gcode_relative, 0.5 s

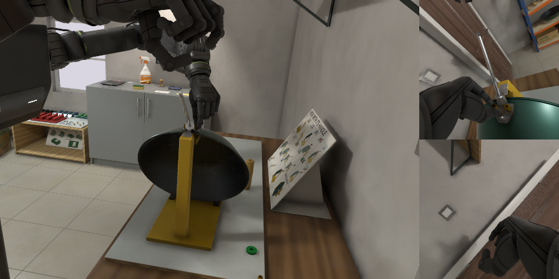R 601 -281 508, 64 0 -77, 77 0 64, 10, tips 14 23 90, 14 56 92, 5 36 62, -9 34 55, -18 33 50. L 537 100 318, 0 -1 -100, -53 85 0, 0, tips 12 -31 105, 13 -49 105, 5 -37 57, -8 -35 51, -18 -34 46. Base. Camera 661 -631 538, -12 94 -33, 99 15 8

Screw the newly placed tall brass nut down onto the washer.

T2 G91 G1 X0.5 Y-0.3 Z1.0 A0.3 B-0.1 C16.2 S3.9
T2 M100 (thumb) -0.1 5.5 0.7
T2 M100 (index) -0.6 -5.1 0.7
